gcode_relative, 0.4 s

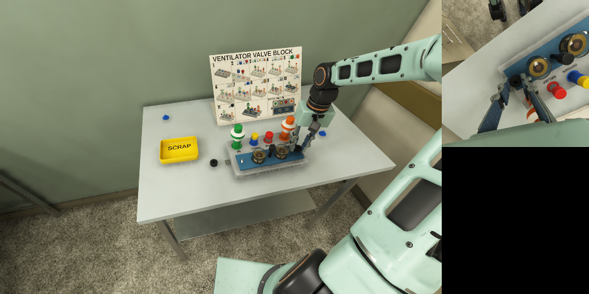R 504 -81 77, 0 0 -100, -5 100 0, 29. Base. Camera -3 145 610, 65 8 -75, 13 -99 0

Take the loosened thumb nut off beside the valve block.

G91 G1 X0.1 Y-0.1 Z1.9 A0.0 B0.0 C0.0 S17.6
